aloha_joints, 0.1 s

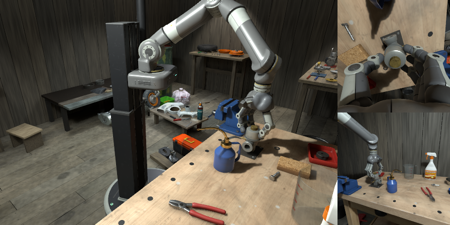R joints -7 50 -44 94 25 63 156, 600 -237 105, 0 0 -100, -70 71 0, 61, tips 0 -39 175, 30 32 176, 0 45 179, -30 32 177. Torso joints 862. Camera 501 -1148 558, -26 87 -41, 96 29 1
[-0.115, 0.875, -0.759, 1.639, 0.430, 1.092, 2.717, 0.40, 0.000, -0.039, 0.175, 0.030, 0.032, 0.176, 0.000, 0.045, 0.179, -0.030, 0.032, 0.177, 0.862]

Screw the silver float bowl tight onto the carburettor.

[-0.067, 0.839, -0.678, 1.642, 0.361, 1.047, 2.442, 0.47, 0.000, -0.047, 0.175, 0.030, 0.042, 0.177, 0.000, 0.047, 0.178, -0.030, 0.042, 0.177, 0.862]
